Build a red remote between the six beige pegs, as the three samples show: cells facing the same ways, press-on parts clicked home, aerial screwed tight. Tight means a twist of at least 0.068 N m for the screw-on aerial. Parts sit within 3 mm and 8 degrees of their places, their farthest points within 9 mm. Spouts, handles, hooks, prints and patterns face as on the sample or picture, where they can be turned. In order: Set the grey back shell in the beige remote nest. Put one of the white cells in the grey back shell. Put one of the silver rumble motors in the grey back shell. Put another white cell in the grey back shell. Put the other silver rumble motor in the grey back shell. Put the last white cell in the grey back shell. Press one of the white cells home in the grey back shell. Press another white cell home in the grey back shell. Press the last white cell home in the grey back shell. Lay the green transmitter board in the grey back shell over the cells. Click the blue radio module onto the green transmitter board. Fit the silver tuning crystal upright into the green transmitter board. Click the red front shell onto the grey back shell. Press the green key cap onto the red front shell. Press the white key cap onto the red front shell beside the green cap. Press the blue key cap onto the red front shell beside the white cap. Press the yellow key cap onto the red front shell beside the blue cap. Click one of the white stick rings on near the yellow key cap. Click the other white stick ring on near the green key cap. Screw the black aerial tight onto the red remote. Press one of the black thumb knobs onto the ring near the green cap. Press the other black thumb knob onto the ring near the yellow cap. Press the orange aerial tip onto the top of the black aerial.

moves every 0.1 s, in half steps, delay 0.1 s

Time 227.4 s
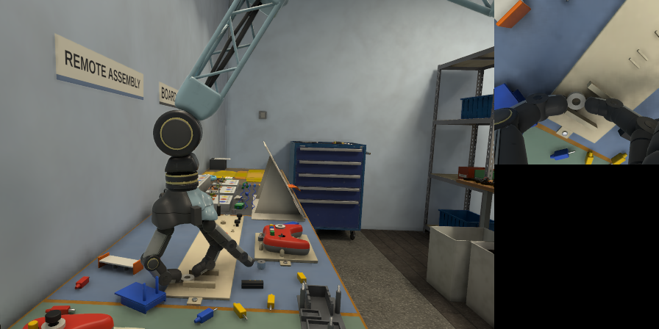C506 R473571398505600503584495554020t500476658i530625657m500520660r470622659e539409397

Rt500503500
Rt500500499i500499501m500497499r500502498
Rt500501498i500495504m500494497r500499501
Rt500503498i500493506m500492496r500495504
R500498500i500493506r500492507
R503484503t500505498i500492506m500492496r500491507
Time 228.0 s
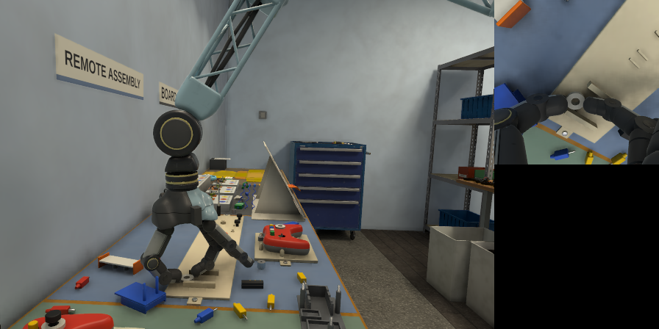C506 R473571398505600503584495554019t500476658i530620661m500519660r470619662e539409397

R508470507499496502500i500492506r500492506
R525464522499472502500i500492506r500492505e525460528
R542466535500444500500i500492505r500495503e531458549
R552476544500422500500i500492505r500496503e536460561
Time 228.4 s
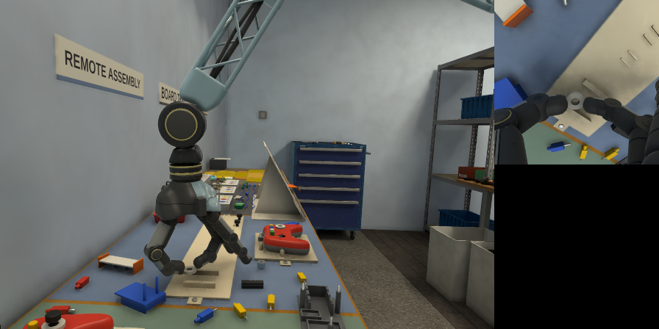C506 R476566401503600503576495565019t500476658i530611668m500519660r470608670e543402402

R552482542500410500500r500494503e537468565
R551488538498404499500i500494504r500495503e536476569
R546490536499404498500i500495503r500501499e536480569
R544492536499404498500e535484571
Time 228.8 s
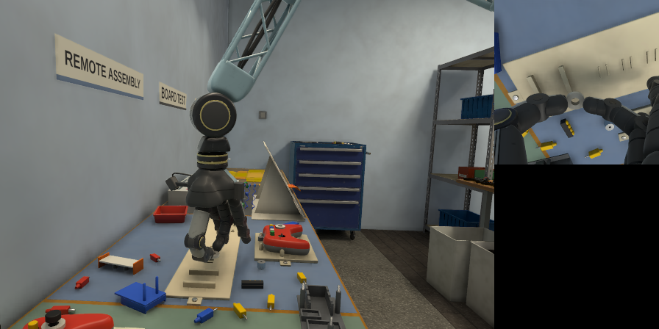C506 R486562409501600505530495595019t500476658i530604672m500519660r470601674e549397412

R540492535498404499500i500499500e537488571
R540492533498406499500e541490573
R540492533498406499500i500499500e542496575
R538492532499404498500i500497501e544498578
